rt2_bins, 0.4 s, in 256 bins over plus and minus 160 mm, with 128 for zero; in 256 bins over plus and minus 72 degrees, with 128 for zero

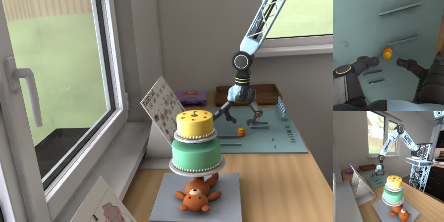R 725 72 846, 5 1 -100, 99 9 5, 43, tips 0 -36 158, 30 124 157, 0 30 160, -30 121 160. Camera 235 1447 1398, 51 -81 -31, -86 -51 -9

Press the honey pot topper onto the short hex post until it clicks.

0 128 128 126 128 128 128 186 128 129 127 128 128 127 128 129 128 128 127 129
